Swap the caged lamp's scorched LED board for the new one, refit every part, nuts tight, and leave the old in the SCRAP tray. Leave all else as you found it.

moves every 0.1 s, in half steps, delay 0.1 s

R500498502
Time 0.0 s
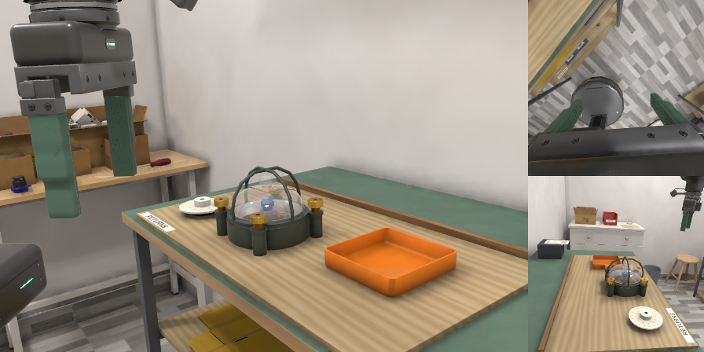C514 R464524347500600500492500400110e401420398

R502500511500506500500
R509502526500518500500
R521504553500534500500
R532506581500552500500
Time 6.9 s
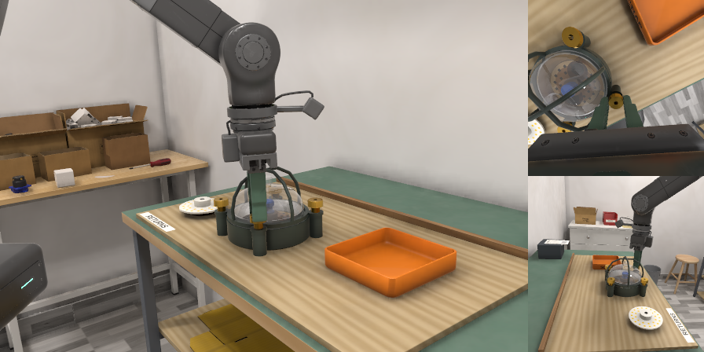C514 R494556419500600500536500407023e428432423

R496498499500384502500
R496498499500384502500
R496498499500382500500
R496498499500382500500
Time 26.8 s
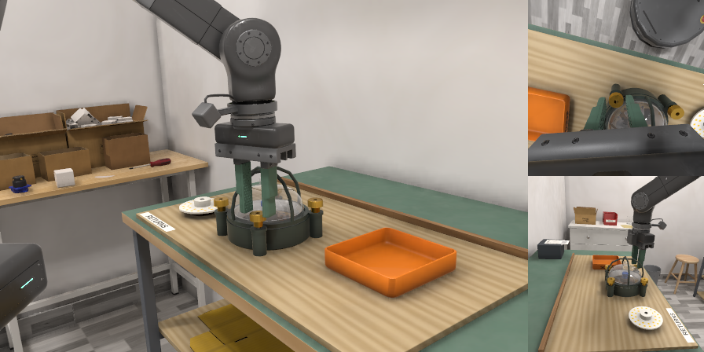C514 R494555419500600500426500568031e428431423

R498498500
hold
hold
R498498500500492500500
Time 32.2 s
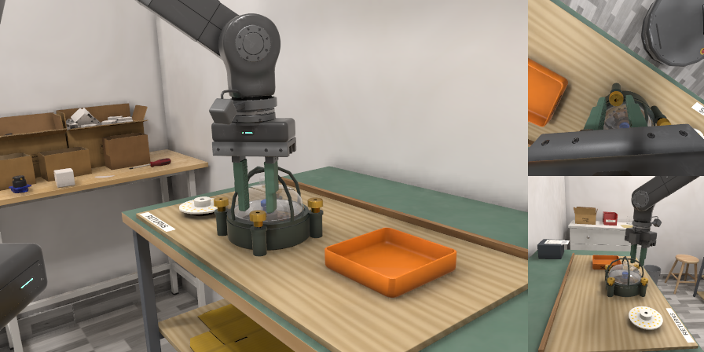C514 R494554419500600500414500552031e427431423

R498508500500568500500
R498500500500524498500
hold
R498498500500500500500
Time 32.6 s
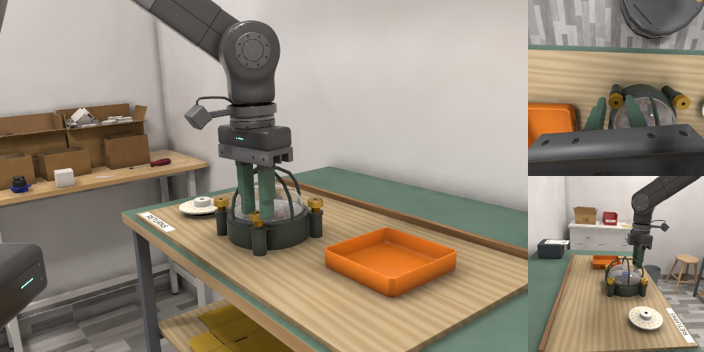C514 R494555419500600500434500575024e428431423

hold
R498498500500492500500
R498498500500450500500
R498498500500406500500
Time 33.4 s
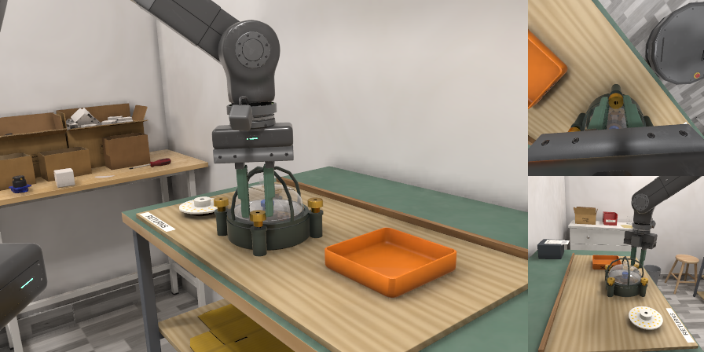C514 R494555419500600500400500493023e428431423

R498498500500382500500
R498498500500382500500
R498498500500382500500
R498498500500382500500
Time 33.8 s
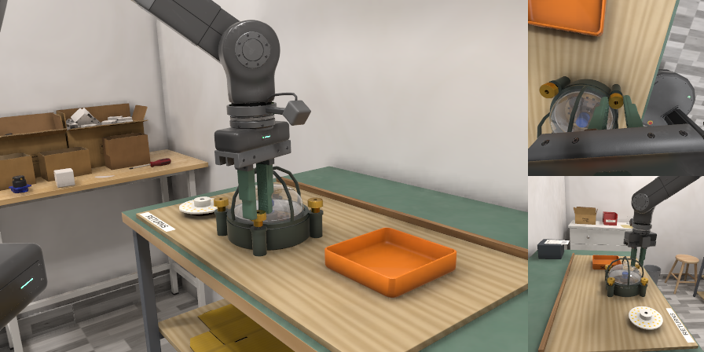C514 R494555419500600500452500412023e428431423

R498498500500382500500
R498498500498382500500
R498498500498382500500
R498498500500382500500
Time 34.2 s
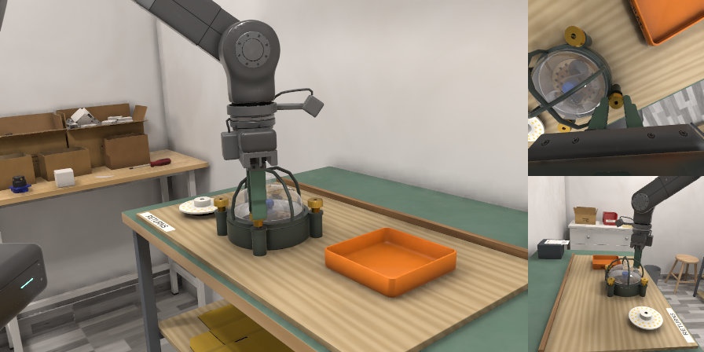C514 R494555419500600500538500407023e428431423

R498498500500384500500
R498496500498384500500
R498494500500382500500
R498494500500390500500
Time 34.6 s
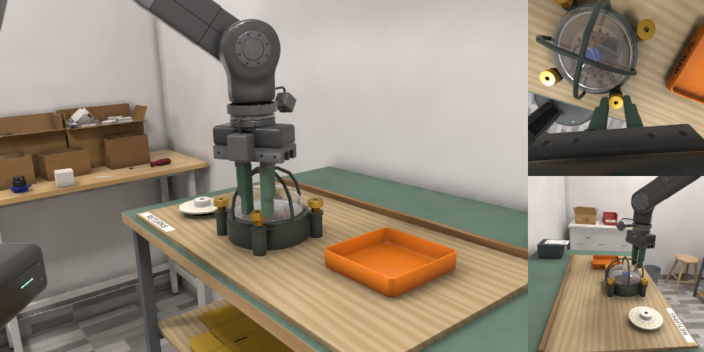C514 R494554420500600500592500460023e428431423

R498496498500432500500
R498498500500476500500
R498498500
hold
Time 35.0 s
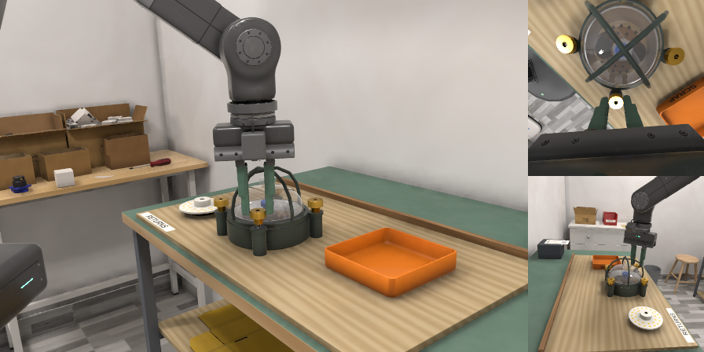C514 R494554419500600500600500501023e428431423

R498494500
R498480500500502500500
R497470495500508500500
R500480480500532500500
R501500462500558500500
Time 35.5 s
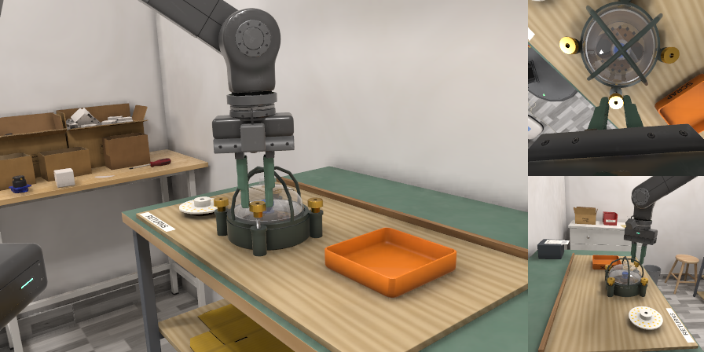C514 R494550419500600500600500495023e425430422

R504522444500578500500
R504540436500590500500
R502554445500588500500
R501558464498576500500
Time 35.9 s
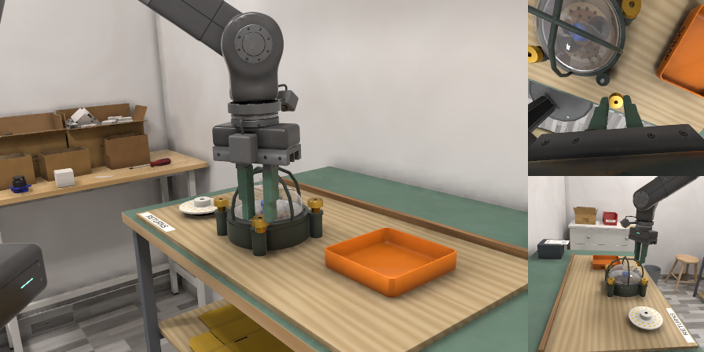C514 R495555408500600500584501446023e429432418

R499548482498546500500
R499534494500518498500
R498518500500506498500
hold
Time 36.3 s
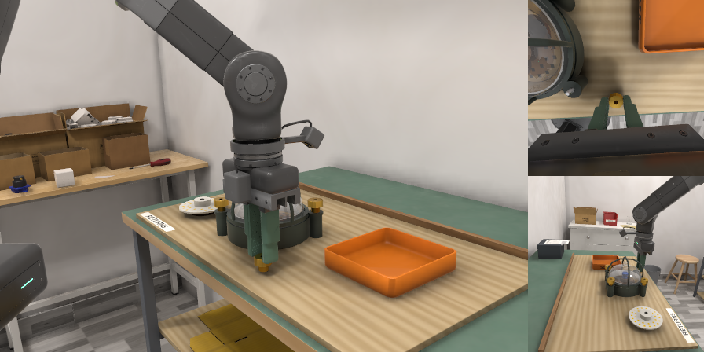C514 R496566403500600500558500419023e437437416

hold
R498502500500500500513
hold
R498502500500498500500
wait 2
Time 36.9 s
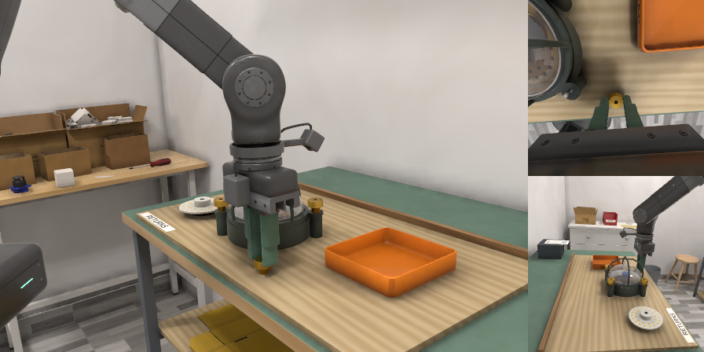C514 R496566403500600500558500418023e437437416

hold
R498496502500500500500
R498480502500502500500
R501462504500506500495
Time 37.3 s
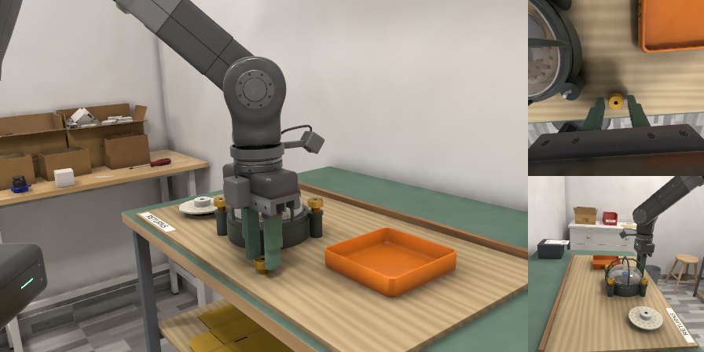C514 R495566403500600500557500418036e436436416

R511444516500520500500
R520430532500536500500
R528422546500550500500
R536420558500558500500
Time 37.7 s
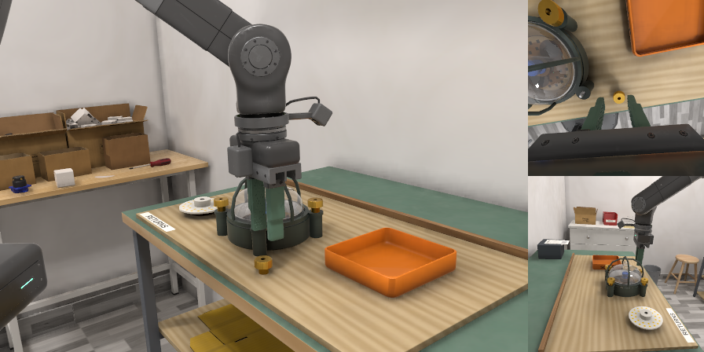C514 R499553408500600500540500408032e430432418

R543426567500562500500
R548438572500562500500
R549464576500560500500
R547492574502556498500
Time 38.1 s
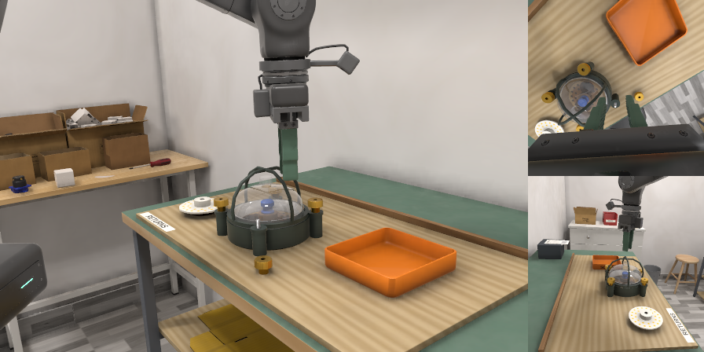C514 R509538423500600499495499400031e430433425

R538528560502554498500
R525552541500554500500
R512556521500544500500
R503546507500530498500
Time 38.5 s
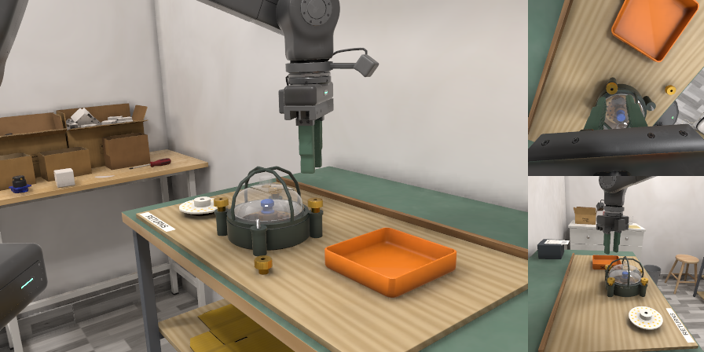C514 R517545435499600499456499410031e438440430

R498524500502516498500
hold
hold
hold
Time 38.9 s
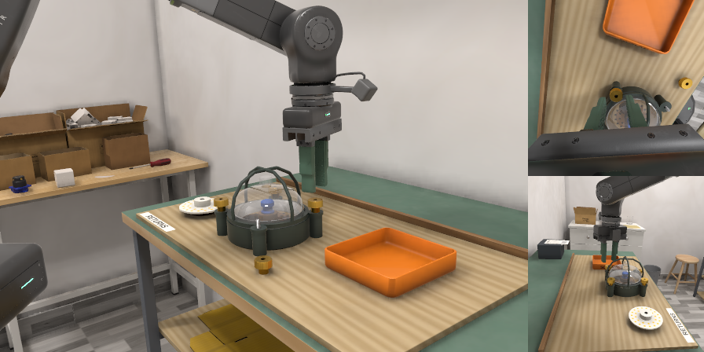C514 R517550435500600500447500415031e439441431

R498512498
R498522498
R498526500
R498520500
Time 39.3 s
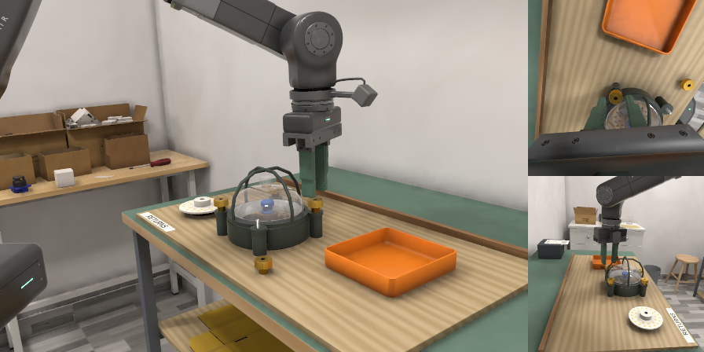C514 R517553435500600500447500415031e441442431

R498512500
hold
hold
R496498497500500500469
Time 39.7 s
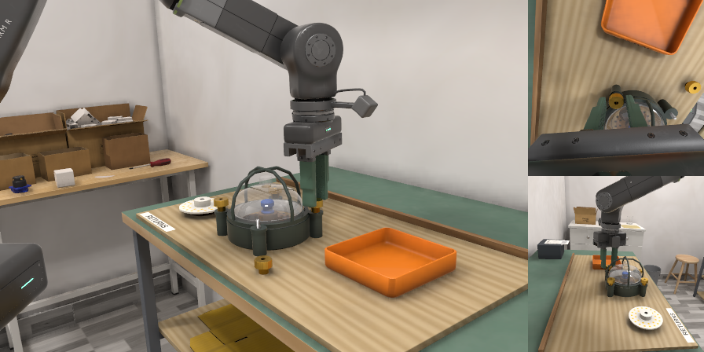C514 R517556435500600500447500415031e442443431

hold
R498498500
hold
hold
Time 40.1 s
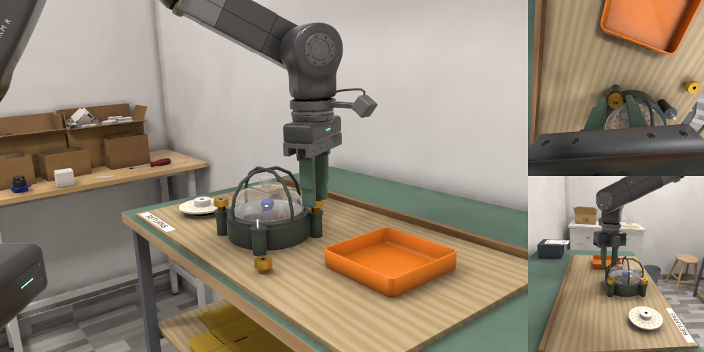C514 R517556435500600500447500415023e442443431

hold
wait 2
R498498498500454500500
R498498498500408500500
R498498498500390500500
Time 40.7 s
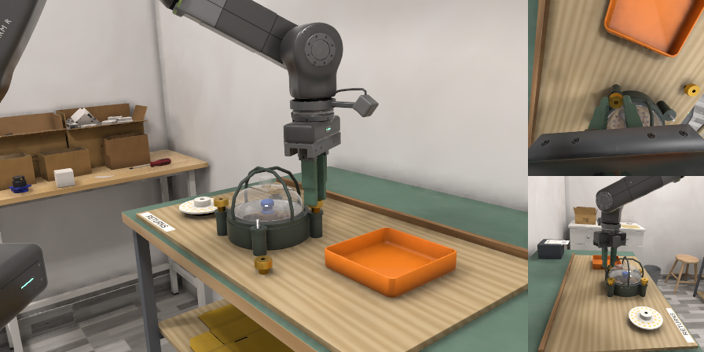C514 R517556435500600500468500405023e442443431

R498498500500390500500
R498498500500390500500
R498498500500390498500
R498498500500390498500
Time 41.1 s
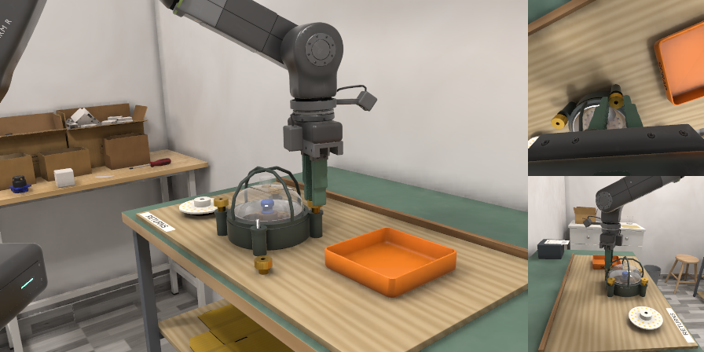C514 R517556435500600500539500408023e442443431

R498498500500390500500
R498498500498388500500
R498498500500388500500
R498498500500390500500
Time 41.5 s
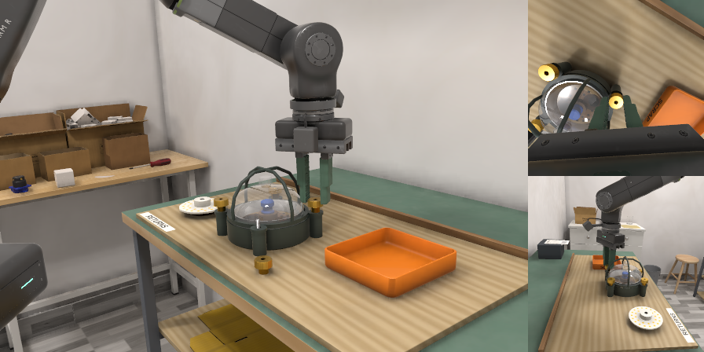C514 R517556435500600500595500467023e442443431

R498498500500390500500
R498498500500390500500
R498498500500390500500
R498498500500390500500
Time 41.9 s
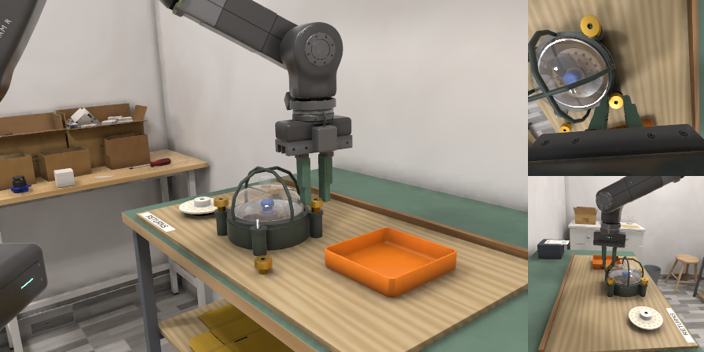C514 R517556435500600500582500557023e442443431

R498498500500388500500
R498498500500388500500
R498498500500398500510
R498498500500436500508
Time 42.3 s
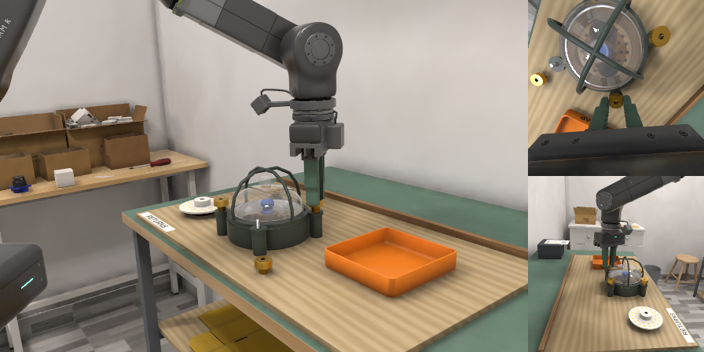C514 R517556435500600500514500599023e442443431

hold
hold
R498500500500500500500
hold
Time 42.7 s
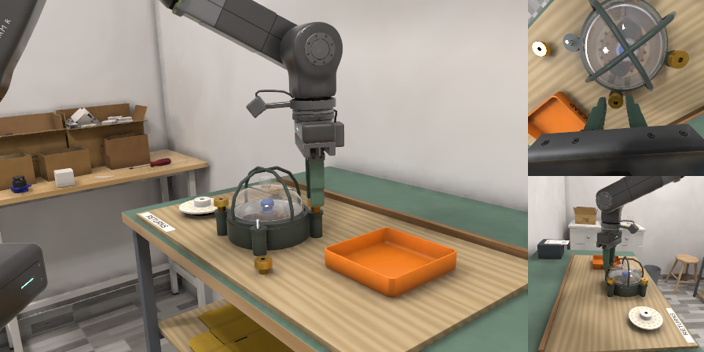C514 R517556435500600500495500600031e442443431

hold
hold
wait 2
R498490498500546500500
R498482498500594500500
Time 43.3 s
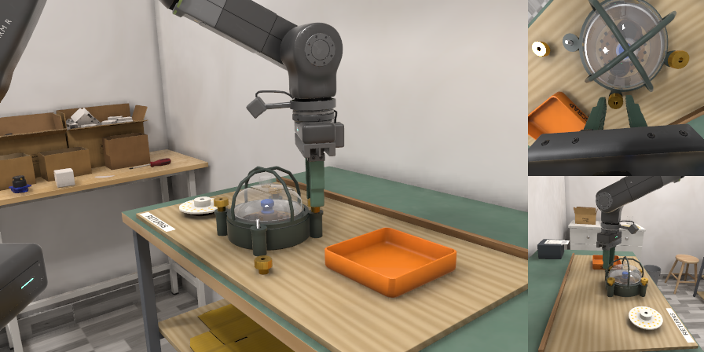C514 R517556435500600500499500600031e442443431

R498482500500610500500
R498488500500610500500
R498494500500610500500
R498496498500610500500
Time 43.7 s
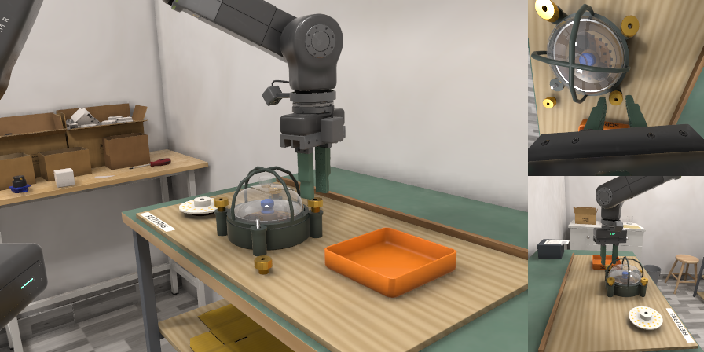C514 R517553435500600500579500561031e440442431

R498498498500610500500
R498498500500610500500
R498498500500610500500
R498498500500610500500
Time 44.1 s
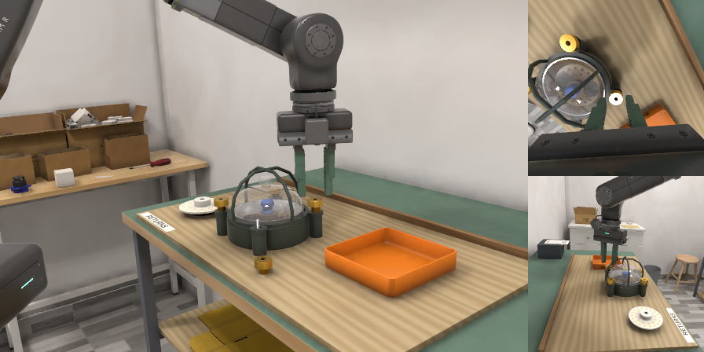C514 R517553435500600500600500493031e440442431

R498498500500610500500
R498498500500610500500
R498498498500610500500
R498500498500610500500
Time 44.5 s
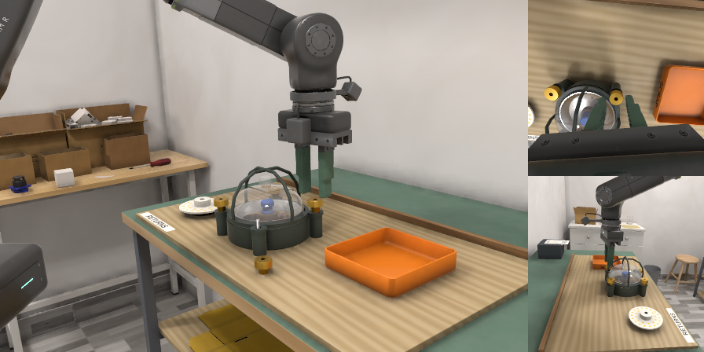C514 R517553435500600500562500421031e440442431

R498502500500610500500
R498506500500610500500
R498512500500610500500
R498514500500602500469
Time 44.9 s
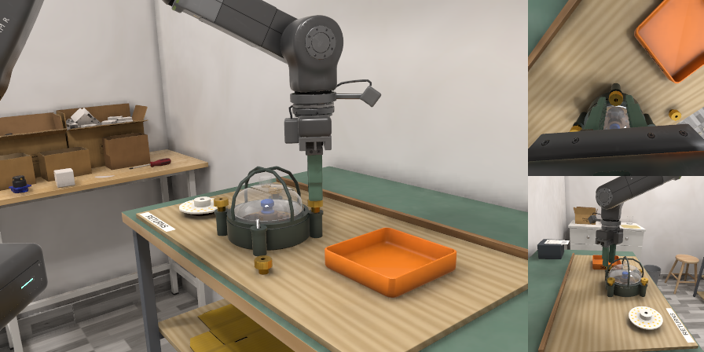C514 R517554435500600500473500404031e441442431

R498510500500564500500
hold
R498498498500504498500
R498498498500492498500
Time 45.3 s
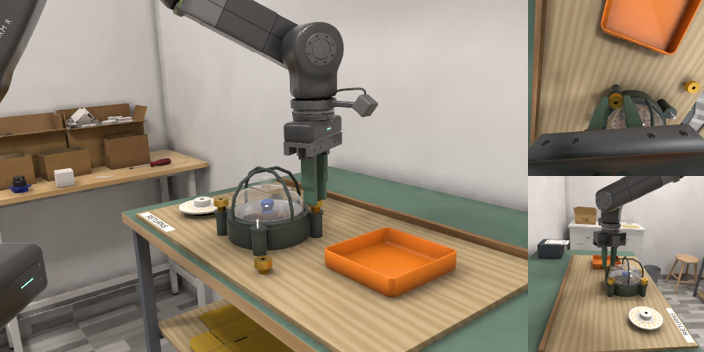C514 R517556435500600500447500415023e442443431

R498498500500454500500
R498498500500412500500
R498498500500394500500
R498498498500390500500
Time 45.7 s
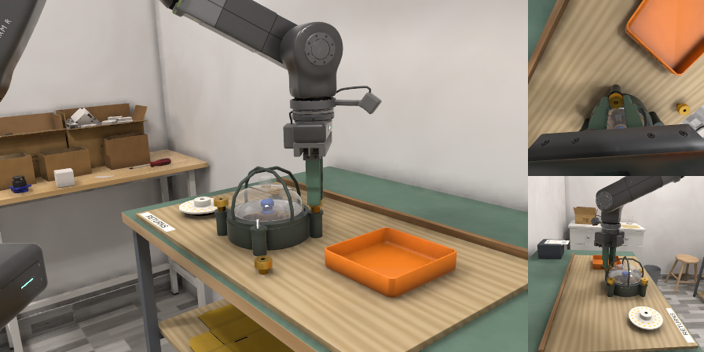C514 R517556435500600500499500400023e442443431

R498498498500390500500
R498498498500390500500
R498498500500390500500
R498498500500390500500
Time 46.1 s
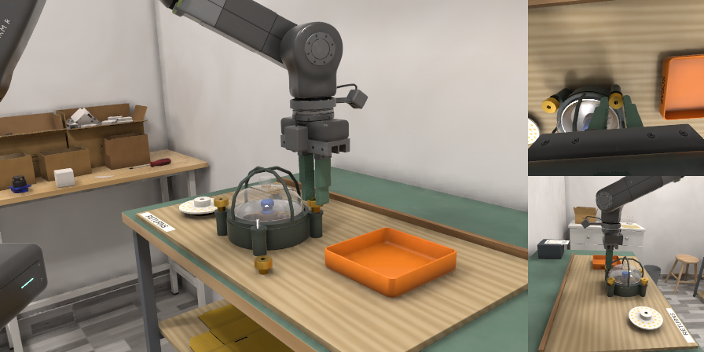C514 R517556435500600500573500432023e442443431

R498498500500388500500
R498498498500388500500
R498498498500390500500
R498498498500390500500
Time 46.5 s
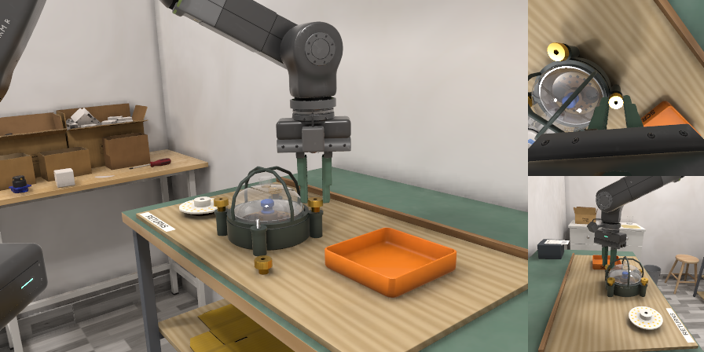C514 R517556435500600500600500498023e442443431

R498498498500390500500
R498498498500390500500
R498498498500388500500
R498498498500388500500
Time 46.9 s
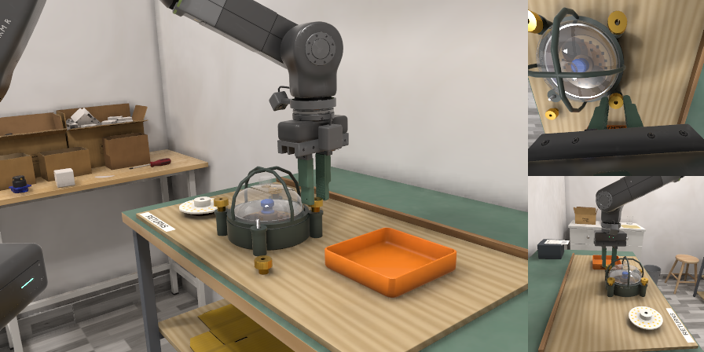C514 R517555435500600500569500573023e442443431

R498498498500390500500
R498498500500398500510
R498498500500436500508
hold
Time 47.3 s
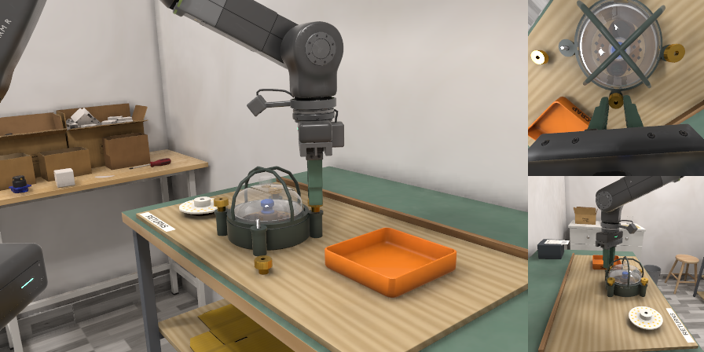C514 R517555435500600500496500600023e442443431

hold
R498498498500500500500
hold
hold
hold
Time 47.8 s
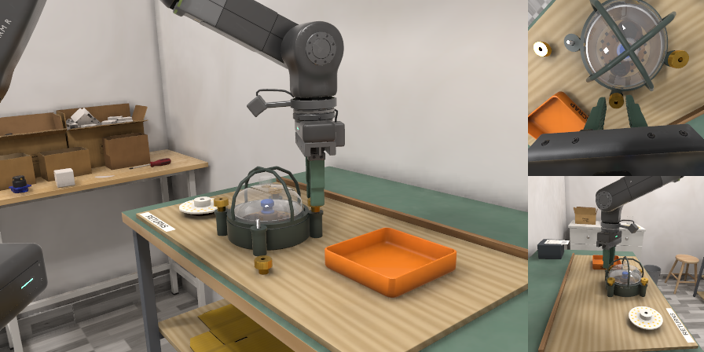C514 R517555435500600500495500600031e442443431

R498492500500546498500
R498484500500592498500
R498484500500608500500
R498488500500610500500
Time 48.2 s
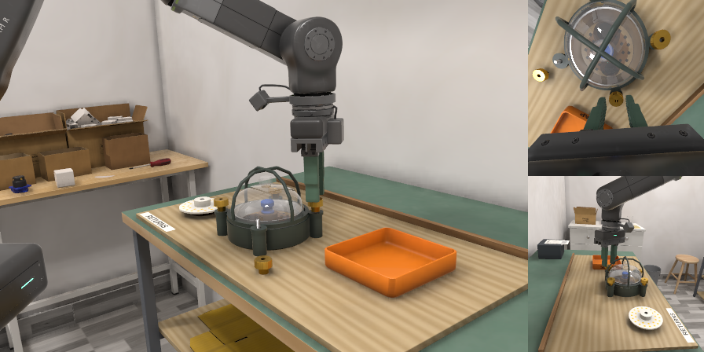C514 R517553435500600500547500588031e441442431

R498492500500612500500
R498496500500610500500
R498498500500610500500
R498498498500610500500
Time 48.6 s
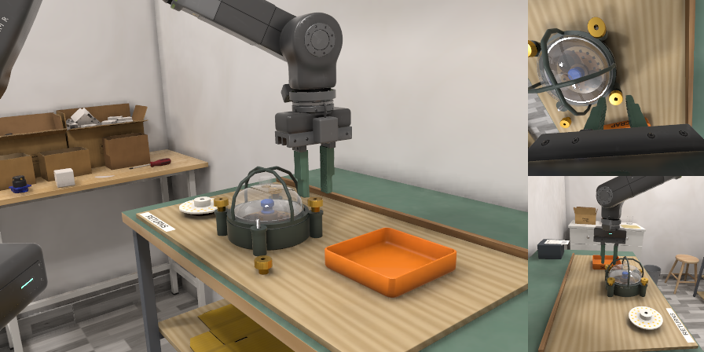C514 R517552435500600500594500534031e440441431

R498498498500610500500
R498498500500610500500
R498500500500610500500
R498500500500610500500
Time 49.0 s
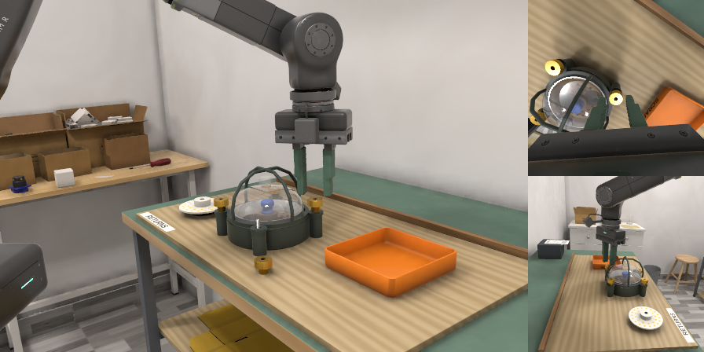C514 R517553435500600500583500444031e440442431

R498498500500610500500
R498498500500610498500
R498502498500610498500
R498506498502610500500
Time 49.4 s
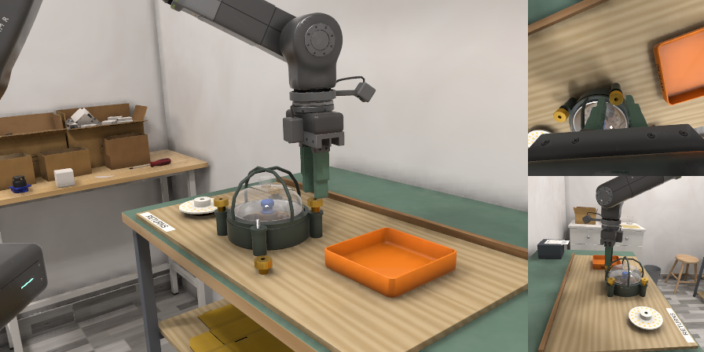C514 R517553435500600500525500403031e440442431

R498512500502610500500
R498514500500602500469
R498510500500564500500
R498502500500524500500
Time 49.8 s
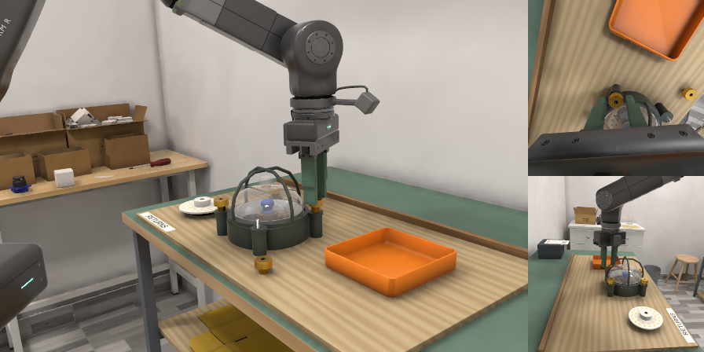C514 R517555435500600500448500414024e442443431

hold
R498500500500492500500
R498500500500452500500
R498500500500412500500
